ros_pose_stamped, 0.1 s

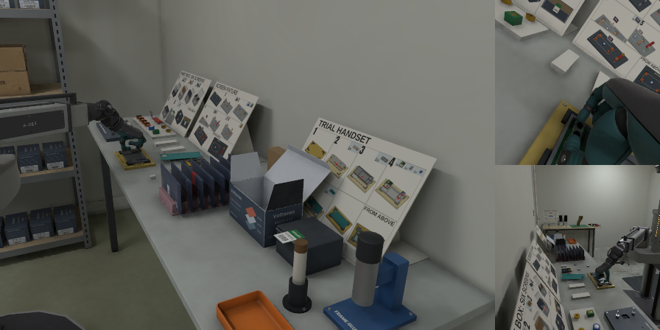R 441 543 820, 0 16 -99, 93 35 5, 6, tips 18 28 104, 18 64 105, 6 33 76, -8 29 69, -17 31 62. Base. Camera 645 -1088 1345, 16 92 -35, 99 -16 2
pose: {position: {x: 0.4407, y: 0.5430, z: 0.8203}, orientation: {x: -0.566, y: -0.820, z: -0.065, w: 0.046}}
gripper: {position: 0.0056}
thumb: {thumb_x: 0.0182, thumb_y: 0.0281, thumb_z: 0.1045}
index: {index_x: 0.0185, index_y: 0.0641, index_z: 0.1052}
middle: {middle_x: 0.0065, middle_y: 0.0334, middle_z: 0.0759}
ring: {ring_x: -0.0077, ring_y: 0.0290, ring_z: 0.0694}
little: {little_x: -0.0168, little_y: 0.0306, little_z: 0.0615}
base: {forward: 0.0000, left: 0.0000, turn_left: 0.000}

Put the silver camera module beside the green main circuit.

pose: {position: {x: 0.4406, y: 0.5430, z: 0.8204}, orientation: {x: -0.566, y: -0.820, z: -0.065, w: 0.046}}
gripper: {position: 0.0030}
thumb: {thumb_x: 0.0171, thumb_y: 0.0287, thumb_z: 0.1035}
index: {index_x: 0.0185, index_y: 0.0616, index_z: 0.1037}
middle: {middle_x: 0.0064, middle_y: 0.0333, middle_z: 0.0763}
ring: {ring_x: -0.0083, ring_y: 0.0289, ring_z: 0.0678}
little: {little_x: -0.0162, little_y: 0.0309, little_z: 0.0627}
